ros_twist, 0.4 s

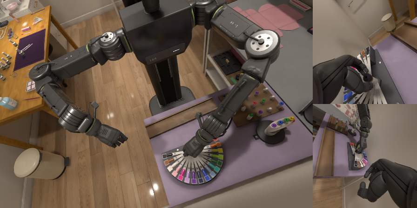R 419 -311 211, 0 0 -100, 65 76 0, 6, tips 15 26 91, 15 53 92, 5 37 62, -8 34 56, -18 33 50. L 529 -50 70, 1 2 -100, -25 97 1, 27, tips 12 -20 104, 19 -59 105, 5 -60 106, -8 -34 49, -18 -34 44. Base. Camera 684 -107 809, -51 -2 -86, 30 93 -20

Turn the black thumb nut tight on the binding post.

right_twist: {linear: {x: 0.000, y: -0.002, z: -0.001}, angular: {x: 0.00, y: 0.00, z: 0.00}}
right_gripper: {position: 0.006}
right_thumb: {thumb_x: 0.000, thumb_y: 0.000, thumb_z: 0.000}
right_index: {index_x: 0.000, index_y: 0.000, index_z: 0.000}
right_middle: {middle_x: 0.000, middle_y: 0.000, middle_z: 0.000}
right_ring: {ring_x: 0.000, ring_y: 0.000, ring_z: 0.000}
right_little: {little_x: 0.000, little_y: 0.000, little_z: 0.000}
left_twist: {linear: {x: -0.006, y: 0.000, z: -0.002}, angular: {x: 0.00, y: 0.03, z: 1.05}}
left_gripper: {position: 0.028}
left_thumb: {thumb_x: 0.000, thumb_y: 0.000, thumb_z: 0.000}
left_index: {index_x: 0.000, index_y: 0.000, index_z: 0.000}
left_middle: {middle_x: 0.000, middle_y: 0.000, middle_z: 0.000}
left_ring: {ring_x: 0.000, ring_y: -0.003, ring_z: 0.005}
left_little: {little_x: 0.002, little_y: 0.001, little_z: 0.003}
cmd_vel: {linear: {x: 0.000, y: 0.000}, angular: {z: 0.000}}
